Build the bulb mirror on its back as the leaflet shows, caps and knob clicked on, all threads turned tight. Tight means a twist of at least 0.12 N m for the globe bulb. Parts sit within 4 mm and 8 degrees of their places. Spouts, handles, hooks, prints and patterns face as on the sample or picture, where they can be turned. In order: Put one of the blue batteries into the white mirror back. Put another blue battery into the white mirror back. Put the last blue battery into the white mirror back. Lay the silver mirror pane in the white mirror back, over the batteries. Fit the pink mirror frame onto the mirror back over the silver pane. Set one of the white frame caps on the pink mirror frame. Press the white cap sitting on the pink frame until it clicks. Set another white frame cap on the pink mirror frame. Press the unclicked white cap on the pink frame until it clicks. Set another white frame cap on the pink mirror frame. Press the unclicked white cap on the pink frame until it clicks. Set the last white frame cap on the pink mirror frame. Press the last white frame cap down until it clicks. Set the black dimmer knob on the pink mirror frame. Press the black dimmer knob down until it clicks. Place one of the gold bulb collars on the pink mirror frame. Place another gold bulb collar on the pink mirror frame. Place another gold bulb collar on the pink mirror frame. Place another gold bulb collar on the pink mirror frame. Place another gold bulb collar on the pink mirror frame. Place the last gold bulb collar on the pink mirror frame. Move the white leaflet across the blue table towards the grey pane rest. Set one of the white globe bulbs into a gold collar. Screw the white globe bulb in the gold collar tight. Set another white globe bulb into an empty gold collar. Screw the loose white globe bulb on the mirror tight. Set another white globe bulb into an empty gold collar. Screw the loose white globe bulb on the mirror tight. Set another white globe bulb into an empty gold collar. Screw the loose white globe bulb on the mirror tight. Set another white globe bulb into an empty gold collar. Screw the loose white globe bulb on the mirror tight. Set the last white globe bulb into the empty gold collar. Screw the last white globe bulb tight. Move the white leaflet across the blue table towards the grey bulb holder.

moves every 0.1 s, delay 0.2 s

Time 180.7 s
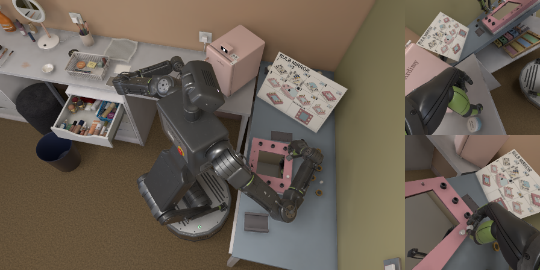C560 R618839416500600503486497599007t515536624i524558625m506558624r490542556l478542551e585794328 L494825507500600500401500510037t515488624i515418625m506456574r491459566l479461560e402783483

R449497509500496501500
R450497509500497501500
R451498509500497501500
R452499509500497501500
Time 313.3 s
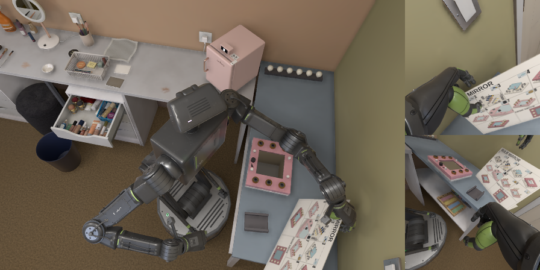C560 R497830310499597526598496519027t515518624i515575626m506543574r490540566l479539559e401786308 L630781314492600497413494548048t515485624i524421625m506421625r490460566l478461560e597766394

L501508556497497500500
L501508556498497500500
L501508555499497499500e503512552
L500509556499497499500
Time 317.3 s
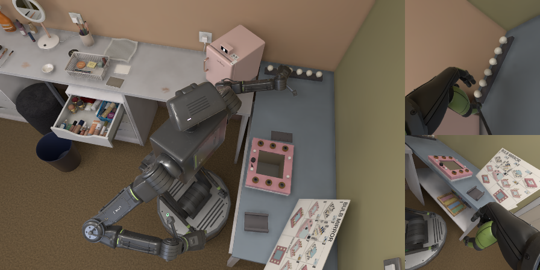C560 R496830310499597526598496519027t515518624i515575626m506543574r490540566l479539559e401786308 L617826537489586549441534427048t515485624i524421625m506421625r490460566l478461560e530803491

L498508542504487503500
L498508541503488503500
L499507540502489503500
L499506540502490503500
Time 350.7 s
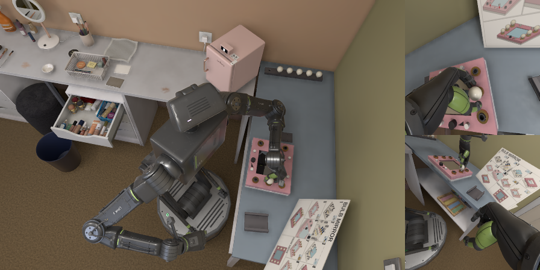C560 R497830310499597526598496519027t515518624i515575626m506543574r490540566l479539559e401786308 L588839379465593491409464478042t516482625i524425625m507425625r490460566l479461559e591795453

hold
hold
L500500501500501500500t499488500i500511500m500512500
L500500501500502500500
L501500501500504500500t500498500i500502500m500501500
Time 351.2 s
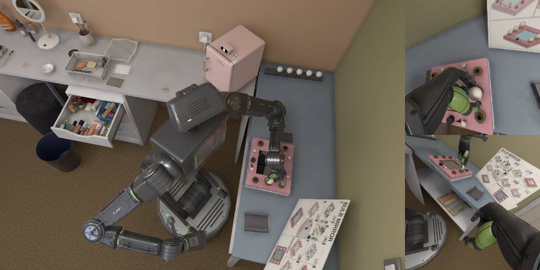C560 R497830310499597526598496519027t515518624i515575626m506543574r490540566l479539559e401786308 L588839379466593489411464473041t515482625i524425625m507425625r490460566l479461559e592795452

L501500500500508500500t501492497i499500499m500500498r500500499l500500499
L501500499500516500500t501481494i499505498m499505497r500500497l500500497
L501499499500525500500t502473491i498511497m499511496
L502499498500536500500r500500497
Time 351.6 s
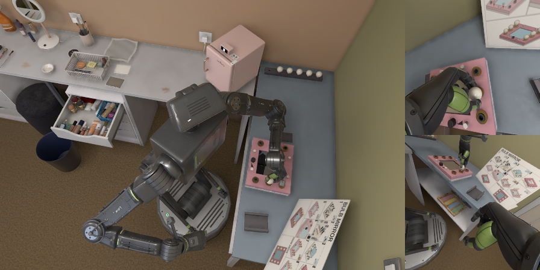C560 R496830310499597526598496519027t515518624i515575626m506543574r490540566l479539559e401786308 L588839379465593493409464482031t516476624i524431625m507431625r490460566l479461559e592794453

L502499497500545500500t501475492i499512497m500512496r500500497l501499498
L501499497500548500500l501499498
L500499497500549499500t501474492r500500497l500499498e507484507
L499499497499550499500r500500497l500500498
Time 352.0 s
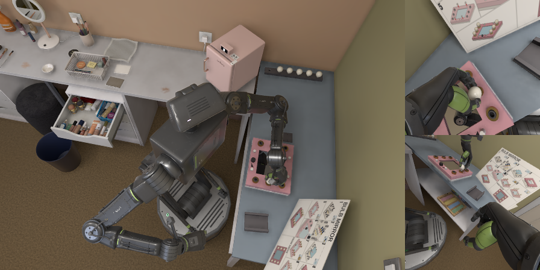C560 R496830310499597526598496519027t515518624i515575626m506543574r490540566l479539559e401786308 L588839378466593513413463533028t516475624i524432625m506432624r490460562l479460556e594790456

L498499497499548500500
L499499498500537500500r500499498l500499498
L499499498500527500500
L499499499499522500500
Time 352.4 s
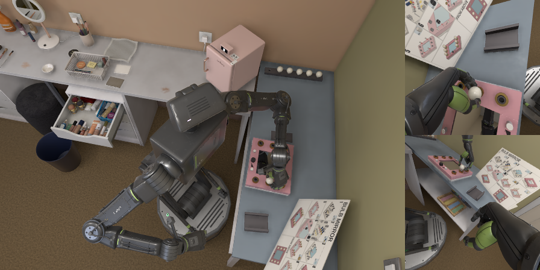C560 R496830310499597526598496519027t515518624i515575626m506543574r490540566l479539559e401786308 L588839378483593532455464582028t516475624i524433625m506432624r490460559l479460553e596784458

L500499499499521500500r500499499l500500499
L499499499500521500500
L499499499500521500500
L499499499499521500500r499499499
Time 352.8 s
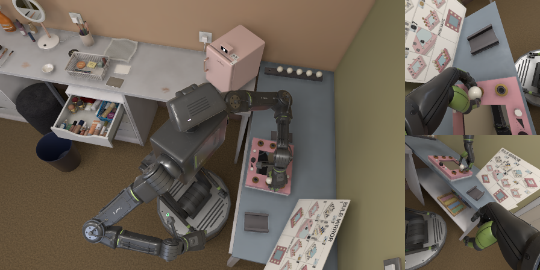C560 R496830310499597526598496519027t515518624i515575626m506543574r490540566l479539559e401786308 L588839378494593536484464592028t516475624i524433625m506432624r490459557l478458552e597783458

L499499499499521500500
L499499499500521500500
L499499499500521500500
L499499500500521500500
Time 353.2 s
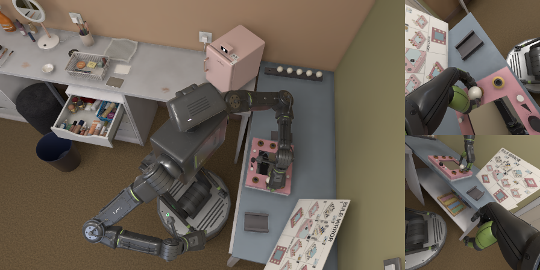C560 R497830310499597526598496519027t515518624i515575626m506543574r490540566l479539559e401786308 L588839378505593535514464592028t516475624i524433625m506432624r490458556l478459551e598782457

L498499500500521500500
L498499500500520500500
L498499500500521501500
L498499500500521501500
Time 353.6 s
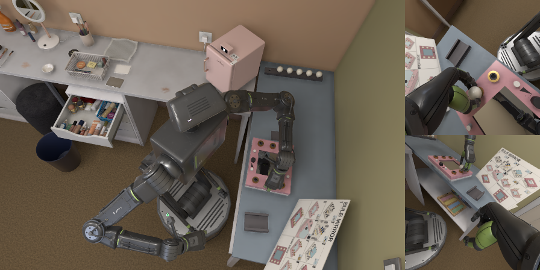C560 R497830310499597526598496519027t515518624i515575626m506543574r490540566l479539559e401786308 L587839378516593532541464583028t516475624i524433625m506432624r490458556l478459551e599781455

L498499500500521500500
L498499501500521500500
L498499501500521500500
L498499501500521500500t500474492i498511497r500499499
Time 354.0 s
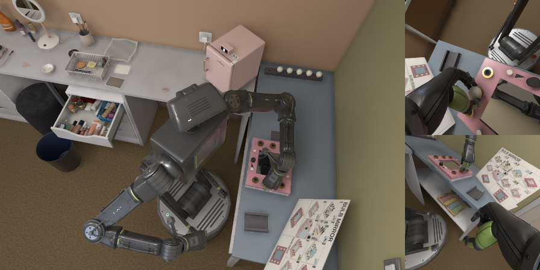C560 R497830310499597526598496519027t515518624i515575626m506543574r490540566l479539559e401786308 L587839378525593526565464567028t516475624i524433625m506432624r490458556l478459551e599781453

L498499501500521500500
L498499501500521500500
L498499502500521500500
L498499502500520501500
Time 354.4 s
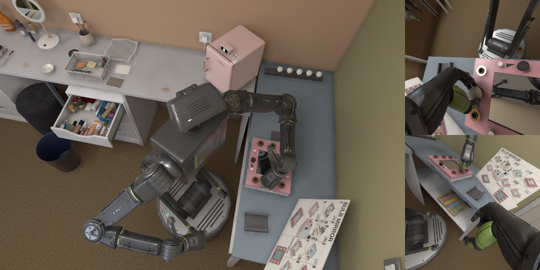C560 R497830310499597526598496519027t515518624i515575626m506543574r490540566l479539559e401786308 L587839378532593517582464544028t517475624i524432625m506432624r490457556l478459551e600781451

L498499502501520501500e503496494
L498499502501516500500t497474492
L499499502500510500500
L499499502500507500500
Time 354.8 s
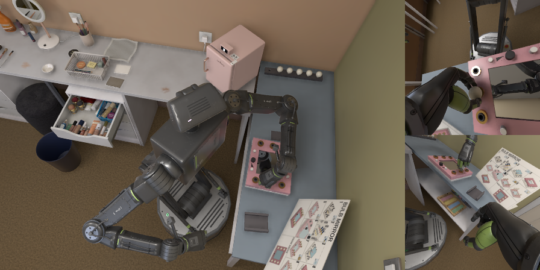C560 R497830310498597526598496519027t515518624i515575626m506543574r490540566l479539559e401786308 L587839378535593507592464518028t518475624i523432625m506432625r490457556l478459551e601780449

L499499502500507500500
L500499501500499500500t495474491m500510496
hold
L499499501500498500500
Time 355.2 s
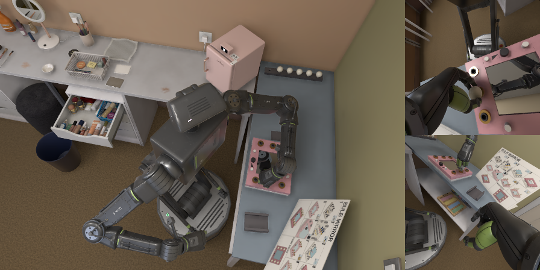C560 R497830310499597526598496519027t515518624i515575626m506543574r490540566l479539559e401786308 L587839378536593503593464509027t519475624i523432625m506433625r490457556l478459551e601779448

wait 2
Lt495482495i499508498m500507498
Lt498495499i500502500m500502500
Lt500501500i500499500m500499500
L500499501t500503500i500497500m500497500
Lt500505500i500495500m500495500r500500501
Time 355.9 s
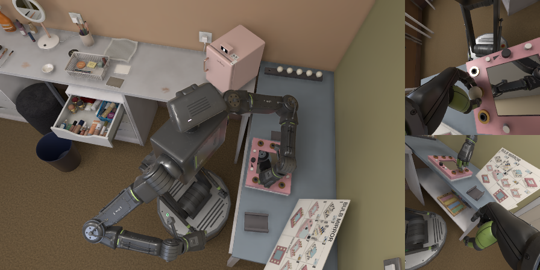C560 R497830310499597526598496519027t515518624i515575626m506543574r490540566l479539559e401786308 L587839378536593505592464513029t518476625i523431625m505432625r490457556l478459551e601779448

Lt498510500i500490500m500490500r500501502l500501504
Lt497508500i500493500m501492500r500502506l500501503
Lt498504500r500501504l501502506
Lt498500500l501501504
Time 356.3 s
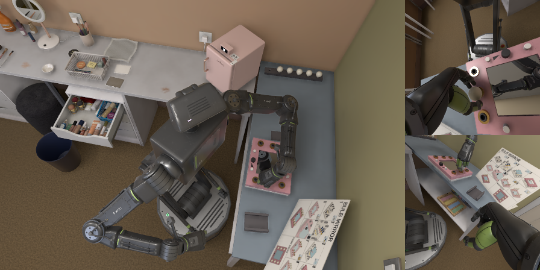C560 R497830310499597526598496519027t515518624i515575626m506543574r490540566l479539559e401786308 L587839378536593505592464513045t517484625i523423625m506424625r490458558l478459553e601779448

Li501500500r500502503l500500503
Lr500502503l500500502
Lr500501503
L500497500r500500502
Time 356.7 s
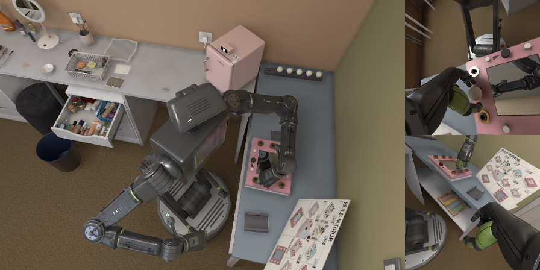C560 R497830310499597526598496519027t515518624i515575626m506543574r490540566l479539559e401786308 L587839378536593505592464513049t515485625i524422625m506421625r490460563l478460558e601779448

L500492501l501500501
L499486501500498500500r500499501
L500481500500492500500r500499501
L500480500500486500500
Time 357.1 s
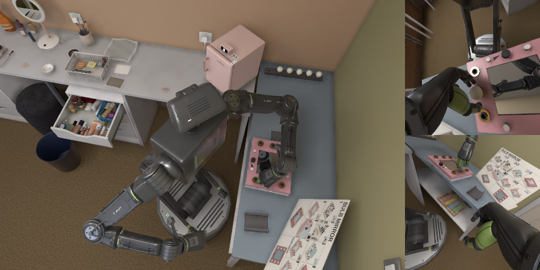C560 R497830310499597526598496519027t515518624i515575626m506543574r490540566l479539559e401786308 L587837378536593504592464513049t515485625i524422625m506421625r490461565l478461559e601779448

L500483499500480500500
L501487499500476500500
L501490499499475500500
L500491500500475500500
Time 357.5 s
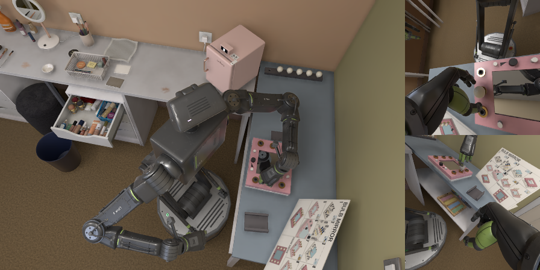C560 R497830310499597526598496519027t515518624i515575626m506543574r490540566l479539559e401786308 L587829378533593513587464534049t515485625i524422625m506421625r490460566l479461560e602776450

L500491500500475500500
L501492499500477500500
L501493500500481500500
L500495500500486500500
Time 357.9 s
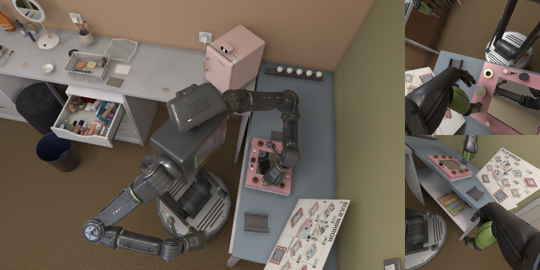C560 R497830310499597526598496519027t515518624i515575626m506543574r490540566l479539559e401786308 L587825378526593524568464564049t515485625i524422625m506421625r490460566l479461560e602775452

hold
hold
L500499501499500500500
hold
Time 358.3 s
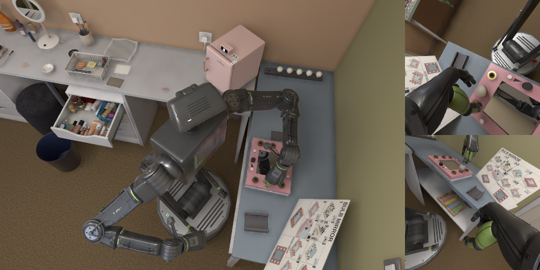C560 R497830310499597526598496519027t515518624i515575626m506543574r490540566l479539559e401786308 L587824378522593529557464574049t515485625i524422625m506421625r490460566l479461560e601775454

L500499500500500500500e496513499
Le492524497
Le489528496
Le488527496
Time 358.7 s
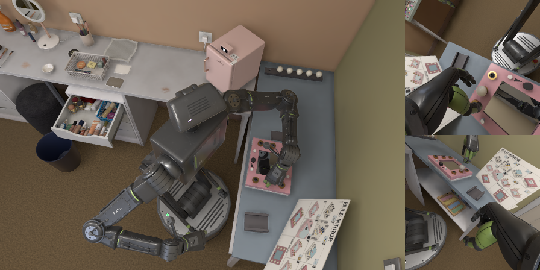C560 R497830310499597526598496519027t515518624i515575626m506543574r490540566l479539559e401786308 L587824378522593528557464574049t515485625i524422625m506421625r490460566l479461560e601777454

Le488527494
Le487527492
L499499500e485528491
Le484526490
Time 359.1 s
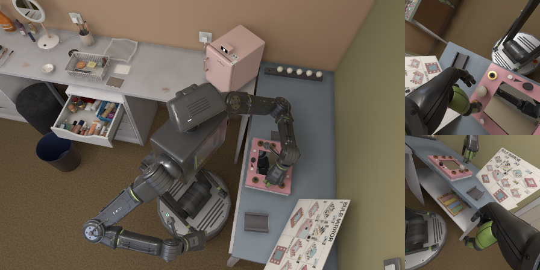C560 R497831310499597526598496519027t515518624i515575626m506543574r490540566l479539559e401786308 L587824378522593528557464574049t515485625i524422625m506421625r490460566l479461560e596789452

Le489517493
hold
hold
L502495506499497500500e504492508
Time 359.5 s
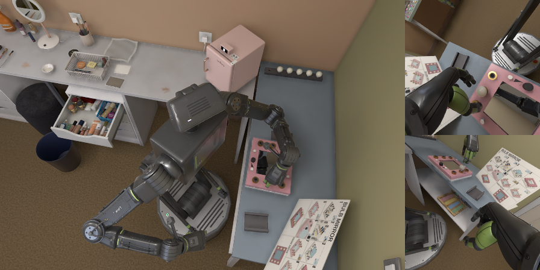C560 R497830310499597526598496519027t515518624i515575626m506543574r490540566l479539559e401786308 L587824378522593528557464574049t515485625i524422625m506421625r490460566l479461560e590799448

L505490512498494501500e507484519
L510484522497490502500e504481531
L514481531496485503500
L517479541494480504500
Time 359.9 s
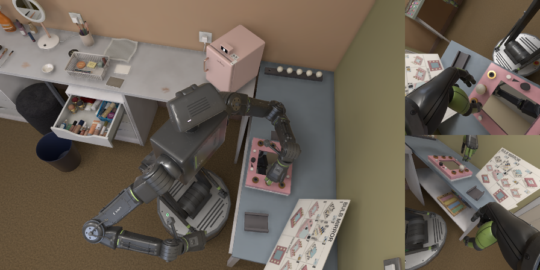C560 R497831310499597526598496519027t515518624i515575626m506543574r490540566l479539559e401786308 L588822380520594528554465577049t515485625i524422625m506421625r490460566l479461560e591796452

L519479545493478504500e482470562
L517483541495480502500e479469554
L513489532496484501500e480471542
L512491526497485500500e479485531
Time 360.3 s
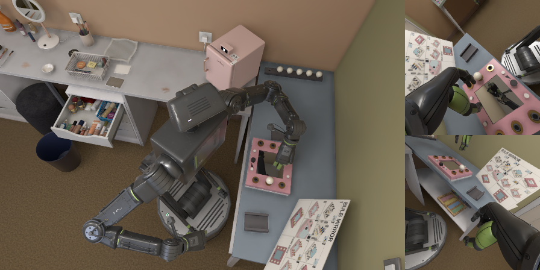C560 R497830310499597526598496519027t515518624i515575626m506543574r490540566l479539559e401786308 L595812399507597523528476593049t515485625i524422625m506421625r490460566l479461560e587785475

L512491527497485500500e473507522
L513491532496483500500e467522516
L515492536496481500500e465528511
L516493540496479500500e464530506
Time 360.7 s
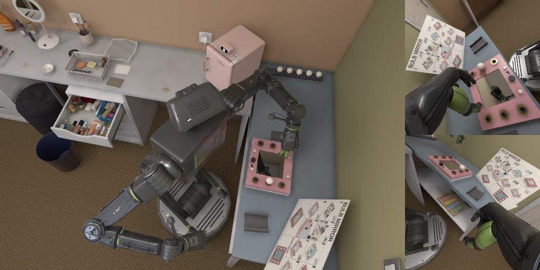C560 R496830310499597526598496519027t515518624i515575626m506543574r490540566l479539559e401786308 L599808411502598518506482598049t515485625i524422625m506421625r490460566l479461560e576779489

L517494546496475499500
L517497550496473498500
L516499552497473497500
L514501553497473497500
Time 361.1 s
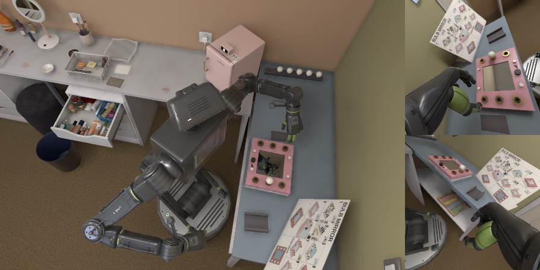C560 R497830310499597526598496519027t515518624i515575626m506543574r490540566l479539559e401786308 L606805429499599510473490596049t515485625i524422625m506421625r490460566l479461560e560792493

L513502552497473497500
L513504552498473496500
L512506552499474496500
L511508553500473496500
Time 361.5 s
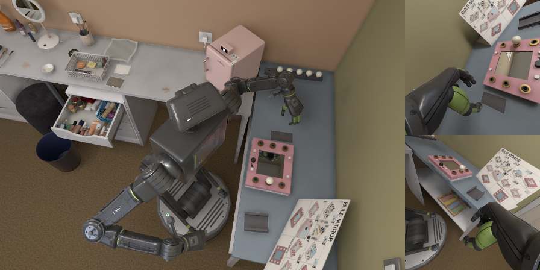C560 R496830310499597526598496519027t515518624i515575626m506543574r490540566l479539559e401786308 L611806452501600504437497578049t515485625i524422625m506421625r490460566l479461560e544801492

L511509553500473495500
L510509553500473495500
L510510552500473495500
L510510553501473495500
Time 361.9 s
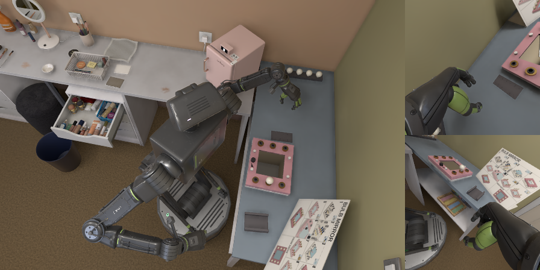C560 R496830310499597526598496519027t515518624i515575626m506543574r490540566l479539559e401786308 L615809475506600504412504547049t515485625i524422625m506421625r490460566l479461560e533805489

L509510551501473495500
L509510552502473494500
L509511552502473494500
L509512551503474494500
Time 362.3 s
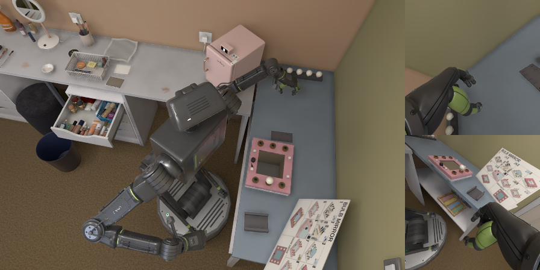C560 R496830310499597526598496519027t515518624i515575626m506543574r490540566l479539559e401786308 L619812499512599507401511508049t515485625i524422625m506421625r490460566l479461560e529808486

L509512550504474494500
L509512549504474495500
L509513547504475495500
L509514546505476497500
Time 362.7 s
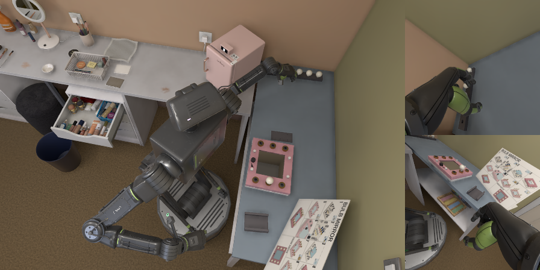C560 R496830310499597526598496519027t515518624i515575626m506543574r490540566l479539559e401786308 L621816519515598515405519475049t515485625i524422625m506421625r490460566l479461560e530811483

L509514545505477499500
L509515542505478500500
L509516539505479501500
L508517538504481503500
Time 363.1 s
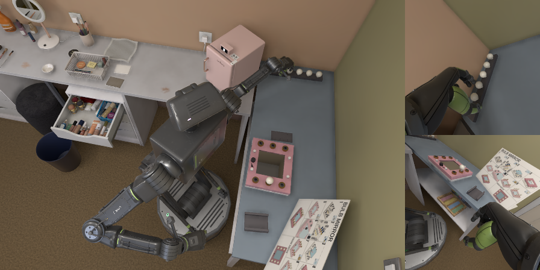C560 R496830310499597526598496519027t515518624i515575626m506543574r490540566l479539559e401786308 L624823544511596527423525441049t515485625i524422625m506421625r490460566l479461560e538812481

L508517537503482505500
L509517535503482505500
L509516533503483505500
L506515524502488504500
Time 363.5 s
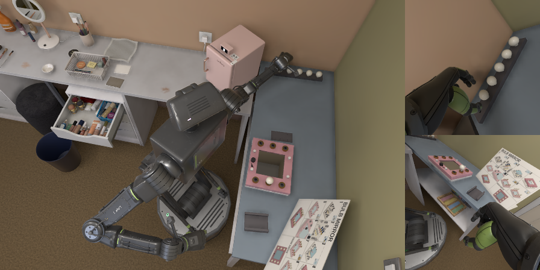C560 R496830310499597526598496519027t515518624i515575626m506543574r490540566l479539559e401786308 L626830561498595532442525422049t515485625i524422625m506421625r490460566l479461560e551808483

L503513512501493502500
L501509503501497501500
L501503500
L501501498
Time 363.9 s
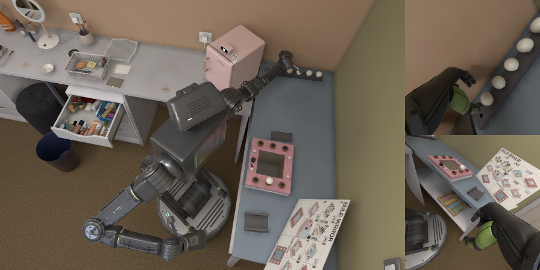C560 R497830310499597526598496519027t515518624i515575626m506543574r490540566l479539559e401786308 L627837571488594532454523414049t515485625i524422625m506421625r490460566l479461560e562799485

hold
hold
hold
hold
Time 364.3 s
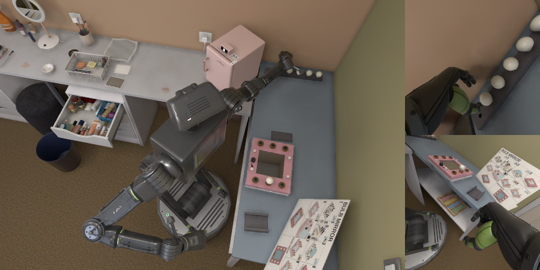C560 R497830310499597526598496519027t515518624i515575626m506543574r490540566l479539559e401786308 L628837571488594533454524415049t515485625i524422625m506421625r490460566l479461560e563799485

hold
L500498498
L500497497
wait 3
L500504499
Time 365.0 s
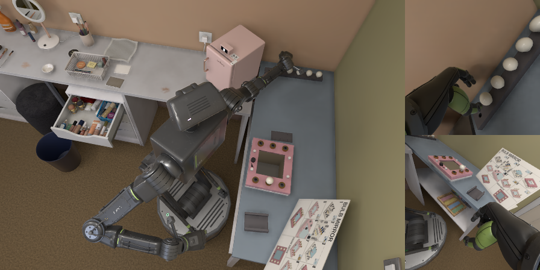C560 R497830310499597526598496519027t515518624i515575626m506543574r490540566l479539559e401786308 L628837570488594533454524415049t515485625i524422625m506421625r490460566l479461560e562799485

L499509499
L499512499
L500513499
L500513499
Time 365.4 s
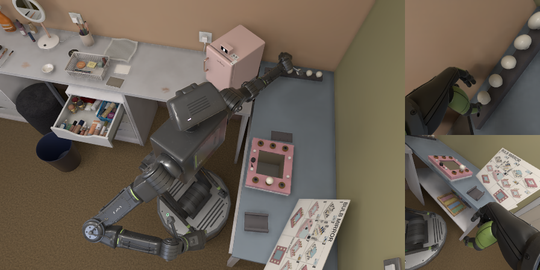C560 R497830310499597526598496519027t515518624i515575626m506543574r490540566l479539559e401786308 L627840570488594533454524415049t515485625i524422625m506421625r490460566l479461560e563800485

L500512499
L500510498
L500508498
L500504499
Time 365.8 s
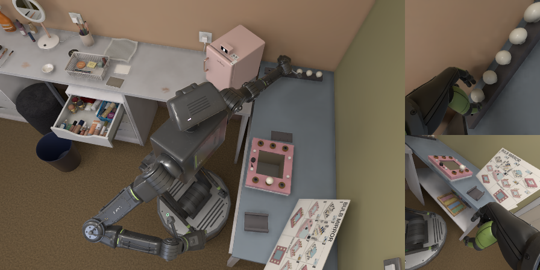C560 R497830310499597526598496519027t515518624i515575626m506543574r490540566l479539559e401786308 L627846570488594533454524414049t515485625i524422625m506421625r490460566l479461560e563800484

hold
hold
hold
Lt500488500i500512500m500512500
hold
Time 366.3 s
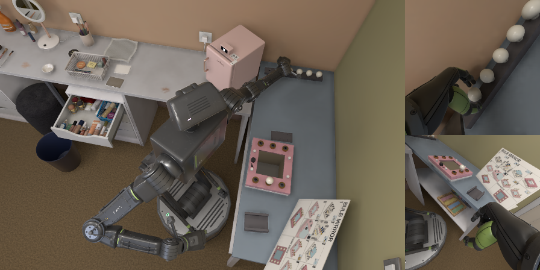C560 R497830310499597526598496519027t515518624i515575626m506543574r490540566l479539559e401786308 L627848570488594533454524414049t515485625i524422625m506421625r490460566l479461560e564799484

Lt500492500i500507500m500508500
Lt500496499i499501500m500501500l500500499
Lt501492497i499501499m500503498r500500497l500500497
Lt501489497i499503499m500505498
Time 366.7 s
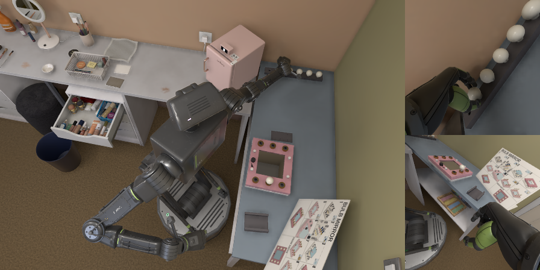C560 R497830310499597526598496519027t515518624i515575626m506543574r490540566l479539559e401786308 L627848570488594533454524415031t515477625i524432625m507430626r490460566l479461560e564799484

Lt500491498r500500497l501500497
L500497499t500491498i500505499m499507498r500500497l501499498
L500493499t499494499i500503499m499505498l501499498
L500488499r500500497l500500498
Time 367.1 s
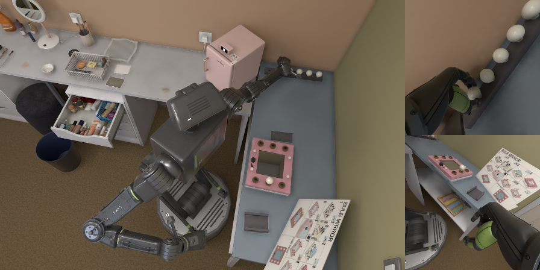C560 R497830310499597526598496519027t515518624i515575626m506543574r490540566l479539559e401786308 L627848570488594533454524414029t516475624i523432625m507429625r490460563l479460556e564800484

L500484498i500502500m500505499l500500498
L500479497r500499497l500500498
L498477490500503501500
L494477477501508501500l500499498
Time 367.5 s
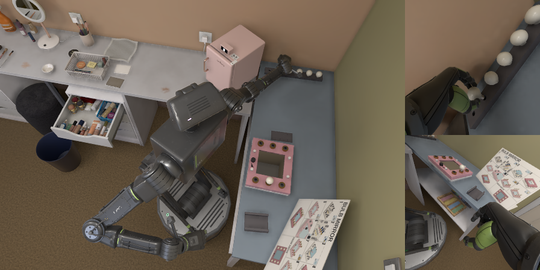C560 R497830310499597526598496519027t515518624i515575626m506543574r490540566l479539559e401786308 L627844570488594533454524415029t515475624i524432625m506430625r490460560l479460554e563800484

L489479463501514501500
L486480454501518500500t500492498i499503499m500506498r499499499
L485483449500521500500t500490498l500499499e454522492
L486487448499523500500i499504499r500499499
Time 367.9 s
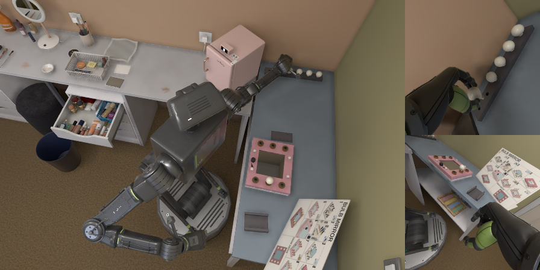C560 R497830310499597526598496519027t515518624i515575626m506543574r490540566l479539559e401786308 L625834559493593536441525423029t515475624i524432625m506430625r490459558l478459552e554807481

L486490448498524500500m500507498r500499499
L486493447497525500500
L487495446497526500500r500499499
L488497447497526500500
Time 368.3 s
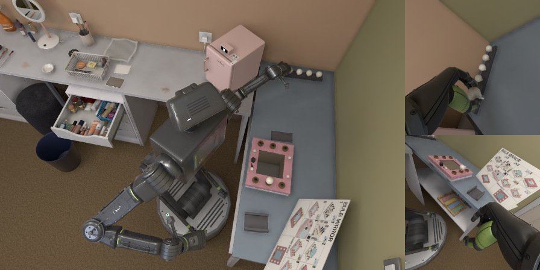C560 R496830310499597526598496519027t515518624i515575626m506543574r490540566l479539559e401786308 L619828537506593536419525447029t515475624i523433625m506430625r490458556l478458551e534815478

L487498447497526501500
L488499447496527501500
L489501447496527501500
L489502447497527502500
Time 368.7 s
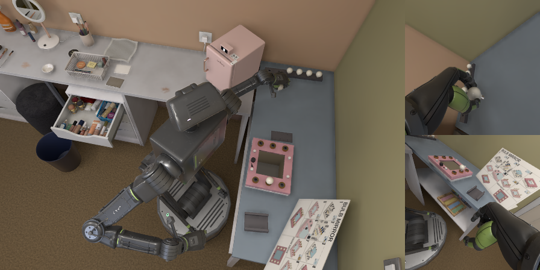C560 R496830310499597526598496519027t515518624i515575626m506543574r490540566l479539559e401786308 L614827514518594529405523481029t515475624i523433625m506430625r490457556l478458551e518815476

L488502447498527502500
L489503447498527502500
L489503447498527502500e488491506
L489503448498527501500e492492505
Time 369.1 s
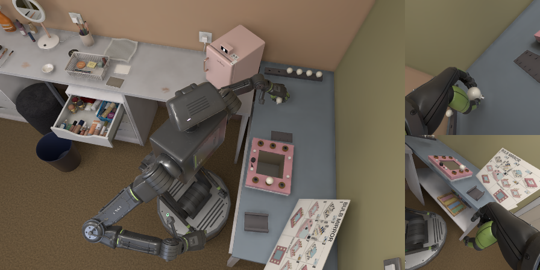C560 R496830310499597526598496519027t515518624i515575626m506543574r490540566l479539559e401786308 L610827491525595518404521520029t515475624i523433625m506430625r490457556l478458551e506811478

L489503448499527500500e495493505
L490503448500527500500e498494506
L490503448500527499500e502496506
L490503450499526498500e504498505
